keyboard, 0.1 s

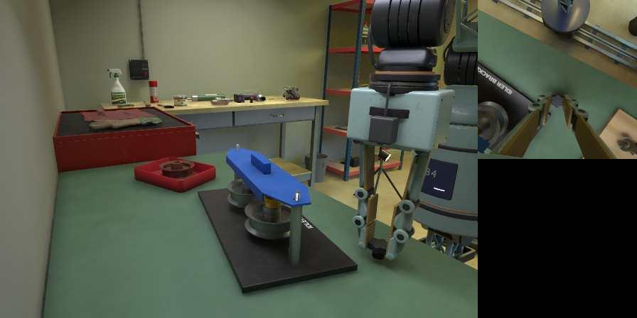R 234 269 467, 0 100 0, 71 0 -70, 31. Camera 314, 0 28 96, 100 0 0

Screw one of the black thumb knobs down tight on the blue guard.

> a1 r10 q6 x31
